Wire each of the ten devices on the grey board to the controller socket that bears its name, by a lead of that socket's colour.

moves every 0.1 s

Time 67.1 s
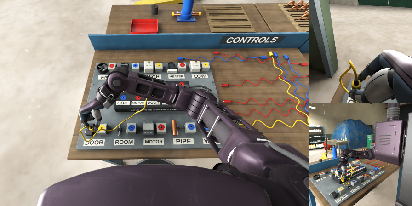C562 R443615284493579439400498508005t513527604i513550606m506538553r491536547l482535543e533595296 E500562

R504502466500489498500
R503521469499490499500
R501533479499491499500
R499535493500493499500
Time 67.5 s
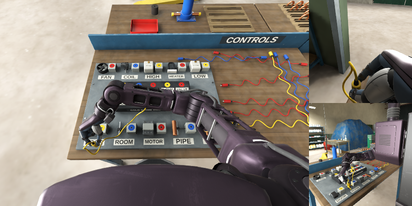C562 R444623273503578438400500495005t513527604i513550606m506538553r491536547l482535543e532597294 E500562

R497528510500496499500
R496519522500498500500
R495509528e490491506
R495502530e490483513
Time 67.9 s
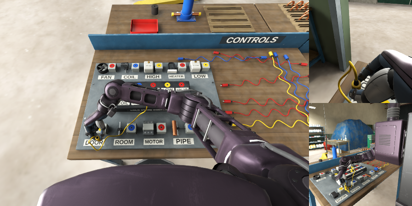C562 R443630282505578438400500492005t513527604i513550606m506538553r491536547l482535543e528597294 E500562

R495499528e491480515
R496499525e491482512
R497500520e492486508
R497500515501500500500e492490505
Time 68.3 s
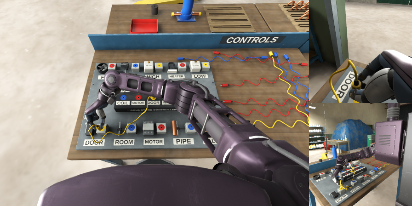C562 R442630292505578438400500492005t513527604i513550606m506538553r491536547l482535543e524590298 E500562

R498500508e496494503
hold
hold
hold
R500501498
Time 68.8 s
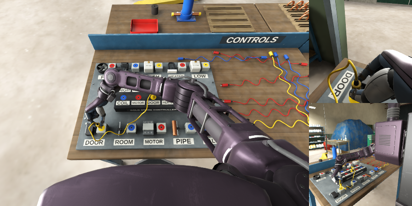C562 R442630293505579439400500492005t513527604i513550606m506538553r491536547l482535543e523588299 E500562

R501503498499500500500e501499501
Re501497502
R500503500
R499503499
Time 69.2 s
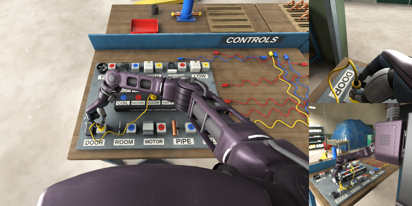C562 R442631293505578438400500492005t513527604i513550606m506538553r491536547l482535543e523588300 E500562

R499503499
R500503499
R500503500500500501500
hold
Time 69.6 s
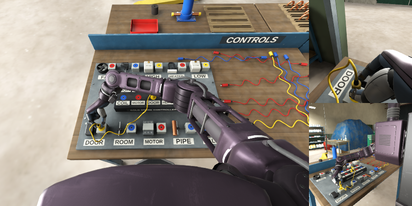C562 R442632293504578438400499492004t513527604i513550606m506538553r491536547l482535543e523588299 E500562

hold
R500501499
hold
Rt501514495i502485494
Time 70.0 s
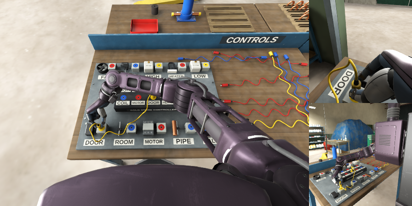C562 R442632293504578438400499492004t513527604i513550606m506538553r491536547l482535543e523588299 E500562

Rt502521491i504478490
R500501499500500501500t502522491
R500502499t502523491i504478490
R501503499500500501500r500501500
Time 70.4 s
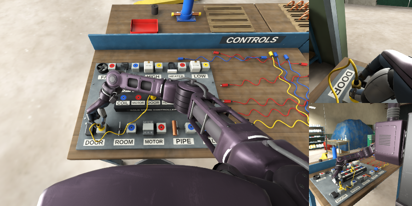C562 R442632293503578438400498492004t513527604i514550606m506538553r491536547l482535543e523589299 E500562

R501504500500500501500
R500505500
hold
hold
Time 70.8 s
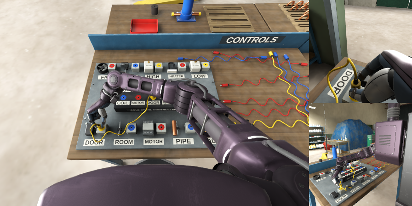C562 R442633293503578438400497492004t514528604i514550606m506538553r491536547l482535543e523589299 E500562

hold
R500501499t500511497i501488496
R500499499t499500500i500499500
R500499499t500498500i500502500
R500499500t500496500i500504500
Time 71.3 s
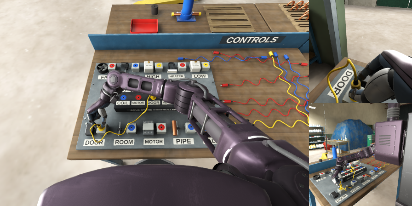C562 R442633293503578438400497492006t513526604i514551606m506538553r491536547l482535543e523589299 E500562

R499493504500500498500t500495500i500506500m500499502r500500501l500500501
R498488507500500497500i499506499m500500505r500498505l501498503e496487507
R498491505t500499500i499503499m500500505r500499503l500499503
R499496502500500499500t499500500m500500505r500498505l500498505
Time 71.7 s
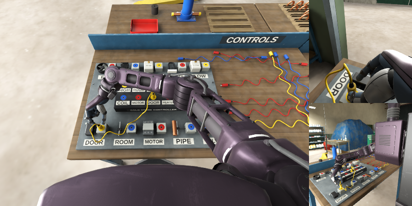C562 R442629295505578438400500492013t513522604i513557605m506538557r491535551l482534545e522586300 E500562

Rm500500504r500499504l500499504
Rm500500502r500499504
R500500498m499500502r500500502
R500500494r500500501l501500501
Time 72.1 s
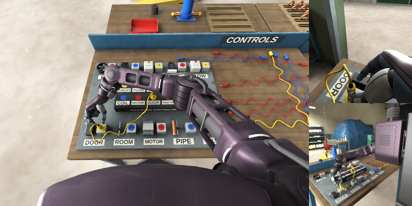C562 R442629295505578438400500492013t513522604i513557605m506537560r491534555l482533549e522586301 E500562

R501499491
R501499492m500500501
hold
hold
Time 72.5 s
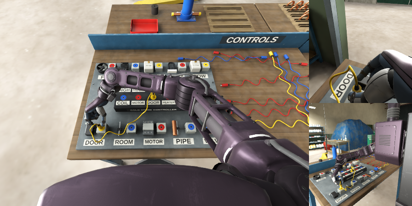C562 R442629293505578438400500492013t512522604i513557605m505537561r492534555l482533550e524586301 E500562

Rt500505500i500497500m500499501
hold
Ri500497500
Rt500504500i500497500
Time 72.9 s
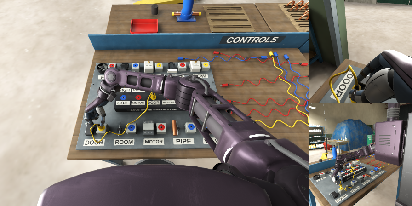C562 R442629293505578438400500492007t513526604i513555605m505536562r492534555l482533550e524586301 E500562

Rt500504500i500497500
Rt500504500i500496500
Rt500504500i500496500
Rt500504500i500496500
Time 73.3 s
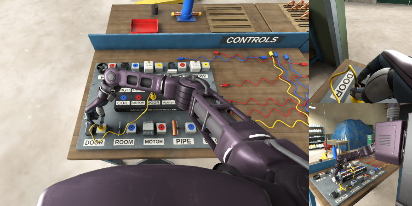C562 R442629293505578438400500492001t513530605i513551605m505536562r492534555l482533550e524586301 E500562

Rt500504500i500496500
Rt499500500i500498500
Rt500504498i501496498
Rt500506498i501495498m500500498r500500498l500500498
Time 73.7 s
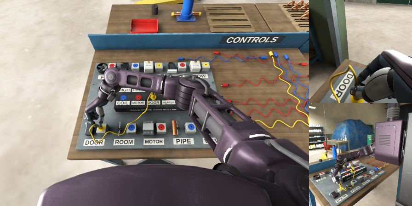C562 R442629293505578438400500492000t513531605i513549605m505536562r492534555l482533550e524586301 E500562

Rt500508498i501494498m500500497
R499501500t500507498r500500497
R498502501t500505499i501495499m500500497l500500498
Rr500500498
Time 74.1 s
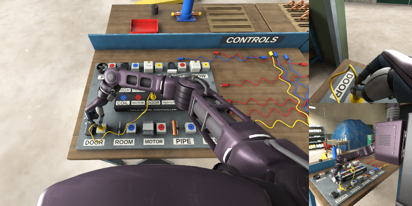C562 R442629293505578437400500492000t514533604i514549605m505536559r492534552l482533548e523586301 E500562

Ri501494498m500500498r500501498l500501498
Rt499507498i501493498m500500498
Rt499508497i501492497m500500498r500501498
R500502499t499510497i501491497m500500498r500501498l500501498
R501505500t500511496i501489496m500500498
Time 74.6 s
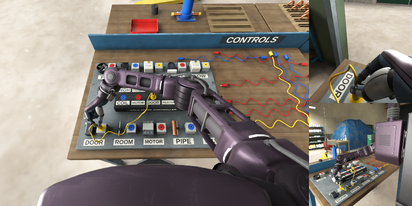C562 R441629293505578437400500492000t514533605i514548605m505537556r492535549l482534545e523586301 E500562

R501507500m500500498r500501498
R502510500r500501498l500501499
R502511500m500501498
hold
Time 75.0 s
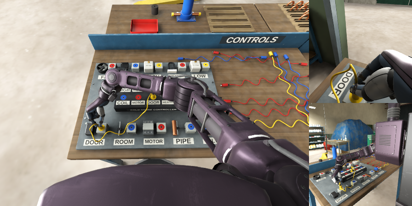C562 R442631294505578437400499492000t515533605i513548605m505537554r492536547l481535543e523587300 E500562

R501507500
hold
hold
R500502499t499508497i501492497
R500498499500500500500t498500499i500500499m500499504r500498502l500500501
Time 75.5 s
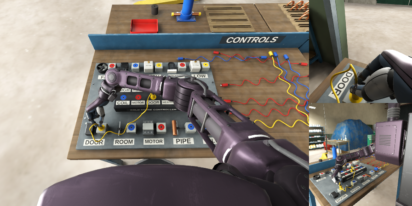C562 R442630294505578437400500492000t514533605i513548605m505538553r492536547l481535543e523587300 E500562

R500498499t498490500i499508500m500498505r500498507l500499503
R500497500t498487500i499511500m500499505r500499505l501498506
R499490506t499487500i499511501r500499503
R499480511t500493500i500505500m500500502r500500502
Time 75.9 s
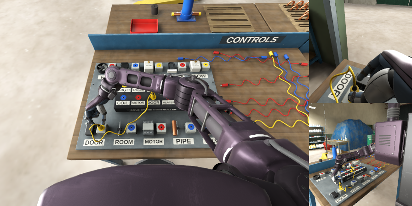C562 R442628295504578437400499492015t512520604i512559605m505536558r492534553l482533549e523586300 E500562

R502467510i500501500m500500502e506475514
R508458504r500500502l500500501e516469518
R517458494m500500502
R522462486m500500502r500500501
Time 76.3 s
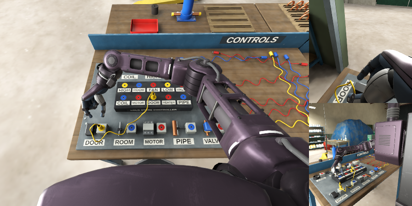C562 R447612295504578438400499492016t513519604i513559605m505536561r492534555l482533550e529576306 E500562

R521472486
R515481489
R507491494m500501501
R502497497
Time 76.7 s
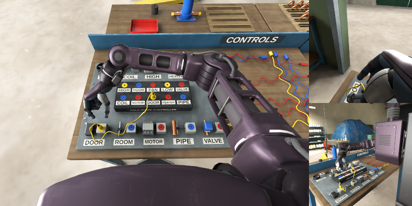C562 R452605292504578438400499492016t513519604i513559605m505536562r492534555l482533550e537573308 E500562

hold
hold
B500499499
B504493492
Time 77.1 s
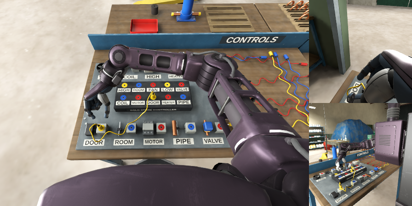C562 R452605292504578437400499492016t513519604i513559605m505537562r492534555l482533550e537573308 E500562

B509481479
R502500501 B516467464
B520455451
B524447443
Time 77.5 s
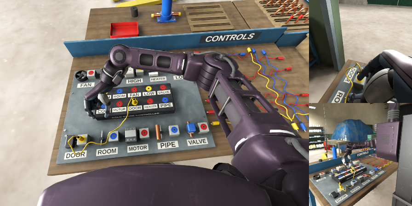C562 R453605292505578437400499492016t513519604i513559605m505537562r492534555l482533550e534573308 E500562

B525444439
B525445439
B522450444
B518459454
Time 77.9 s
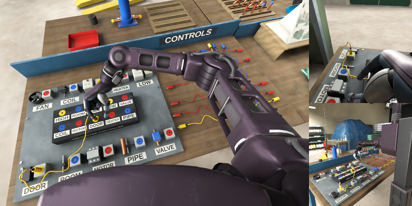C562 R452605292504578437400499492016t513519604i513559605m505537562r492534555l482533550e533573307 E500562

B514469466
B508483481
hold
hold
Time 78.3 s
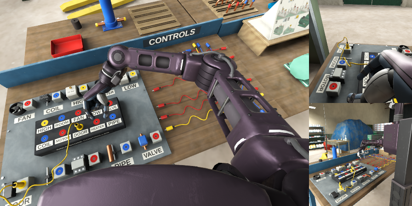C562 R451605292504578437400499492016t513519604i513559605m505537562r492534555l482533550e536573308 E500562

hold
hold
hold
hold
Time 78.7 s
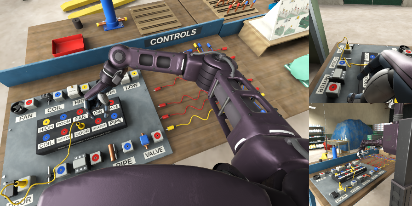C562 R452605292504578437400499492016t513519604i513559605m505537562r492534555l482533550e537573308 E500562

hold
hold
R507499502
R517498506
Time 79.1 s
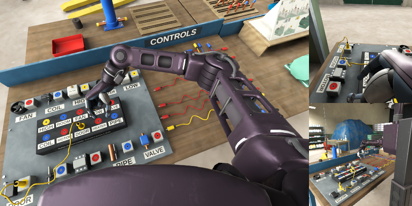C562 R454605293504578437400499492016t513519604i513559605m505537562r492534555l482533550e539573308 E500562

R529497511502502499500
R540497514504503498500
R550497518507505496500
R557498521508507495500e554483492
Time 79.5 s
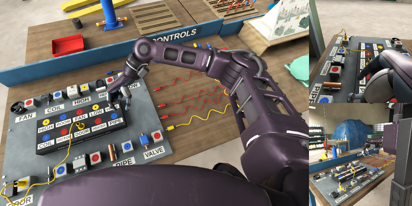C562 R472604299504582443400503498016t513519604i513559605m505537562r492534555l482533550e553571307 E500562

R562498523510509494500
R564498524512510493500
R564498523513511492500
R564499523513512491500
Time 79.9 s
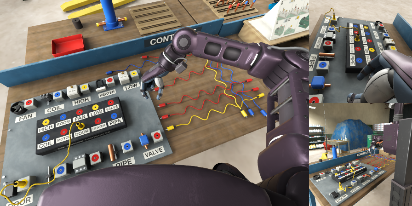C562 R499603310504590457402512515016t513519604i513559605m505537562r492534555l482533550e576563299 E500562

R564499524514512491500e545480471
R563499524515513490500
R563499523516513490500
R563499523516513490500
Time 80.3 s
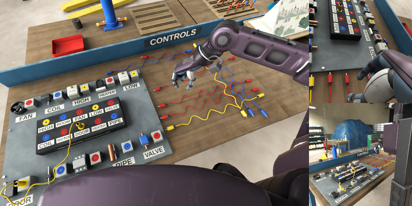C562 R526604320510596476409519536016t513519604i513559605m505537562r492534555l482533550e594556286 E500562

R563499523516514490500
R562499523517514490500
R562500523517514490500
R563500524517514490500
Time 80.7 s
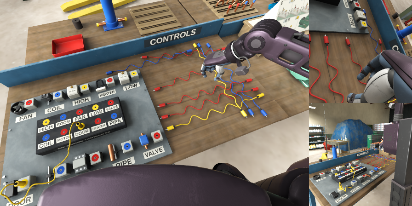C562 R553604331521598496421520559016t513519604i513559605m505537562r492534555l482533550e604553271 E500562

R563500524516514490500
R562500524516514490500
R563500525516514490500
R562501524515513491500e506497485
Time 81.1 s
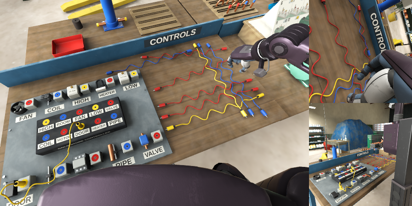C562 R580603341535593511437514577016t513519604i513559605m505537562r492534555l482533550e609552261 E500562

R561506524514512492500e504498489
R558513524513511492500
R553526522512510493500
R545536519511509494500
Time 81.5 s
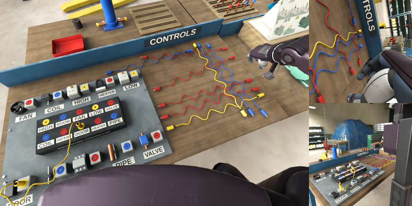C562 R604611350547586520451506587016t513519604i513559605m505537562r492534555l482533550e609553259 E500562

R535544515509507494500
R525546511507506495500
R515542507505504497500
R508533504503502499500
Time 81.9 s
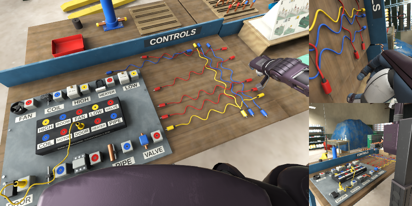C562 R615628354553581524458501591016t513519604i513559605m505537562r492534555l482533550e607561263 E500562

R503522502
R501513501
R500506500
hold
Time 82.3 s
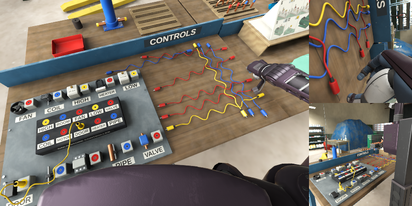C562 R616633355553581524458500591016t513519604i513559605m505537562r492534555l482533550e605564265 E500562

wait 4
R498498500
hold
hold
hold
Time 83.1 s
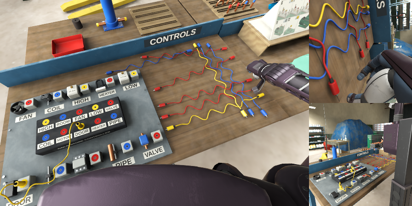C562 R616632355553581524458500591016t513519604i513559605m505537562r492534555l482533550e605564265 E500562

R499506501502502496500
R499514502503505491500
R499520502505508486500
R500521503506510484500
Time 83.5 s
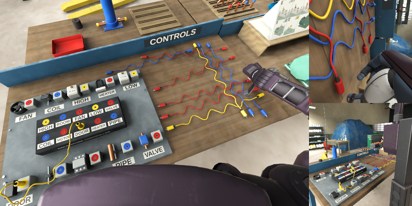C562 R616638356566572523466501594016t513519604i513559605m505537562r492534555l482533550e603571266 E500562

R500521503507509485500
R501520503505507487500
R502517502503504492500
R502514501t500505500i500496500
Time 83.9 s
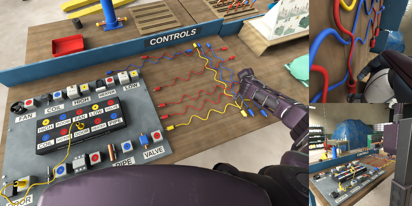C562 R618646357577560521474500597016t513519604i513559605m505537562r492534555l482533550e596582269 E500562

hold
R500502499t500505500i500496500
Rt500504500i500496500
Rt500504500i500496500
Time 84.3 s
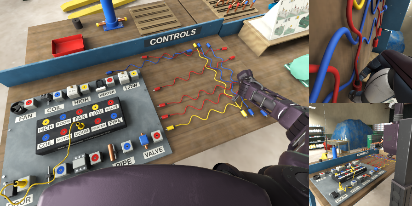C562 R618648357577560521474500597008t513525604i513554605m505537562r492534555l482533550e595584269 E500562

Rt500504500i500496500
Rt500504500i500495500
R499499500t500501500i500499500
Rt501505498i501495498m500500499l500500499
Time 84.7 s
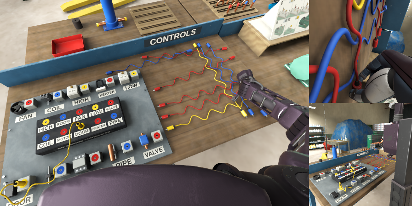C562 R618647357577560521474500597006t512526605i513552606m505537562r492534555l482533550e595584269 E500562

Rt501510496i502490496m500500497r500500497l500500498
R499498500t501512496i502489496e501496502
R498491499m500500497l501500498
R498482498m500500497r500500498l501501498
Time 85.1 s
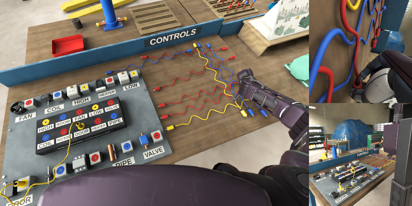C562 R618645357577560521474500597004t513528604i513551605m506537559r492534552l482533548e595582270 E500562

R495475496r500500498
R490471494m500500497r500500498l500500498
R489475493
R491482494m500500497r500500498l500500498
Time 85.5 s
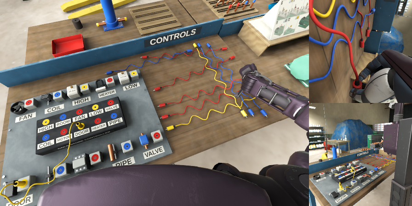C562 R615635355577560521474500597004t513528604i513551605m506537556r492534550l482534546e600576266 E500562

R494490496
hold
Rm500501498r500501498l500501498
hold
R499498500
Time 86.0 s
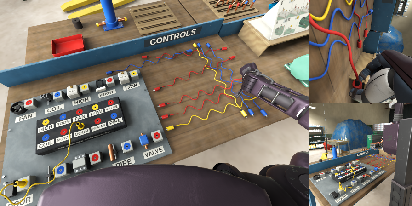C562 R614634354577560521474500597004t513528604i513551605m506538553r492535548l482535543e601575265 E500562

R497491498
R493481496t502511497r499501499
R486470492498499503500
R479462487496499507500
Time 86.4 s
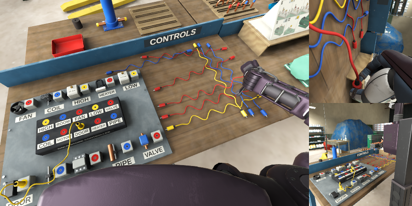C562 R611627353576561521474500596004t513528604i513551605m506538553r491535547l482535543e604571263 E500562

R468460479494498511500
R457465472493497514500
R448475467491496517500
R444485465489496520500
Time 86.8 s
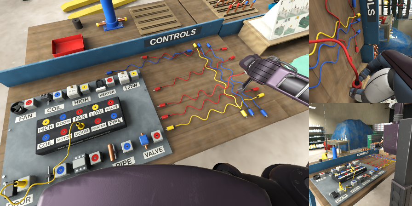C562 R594614343563576517469504595004t513528604i513551605m506538553r491535547l482535543e608562258 E500562

R442492463488495522500
R442496463488495523500
R440498463487495525500e503491496
R441499463486495526500
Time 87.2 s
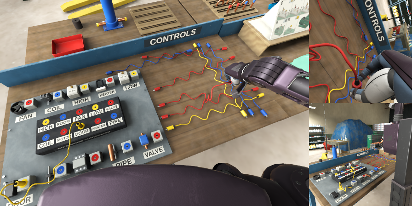C562 R570612328534594507461508592004t513528604i513551605m506538553r491535547l482535543e610559255 E500562

R441499463486494526500
R441500464486494526500
R441500464486494526500
R441500464486495526500
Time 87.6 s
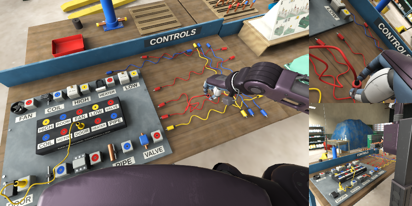C562 R545612312499599490450509586004t513528604i513551605m506538553r491535547l482535543e610559256 E500562

R441501464487495525500
R441502464488495523500
R442506464489496521500
R445512466490496519500
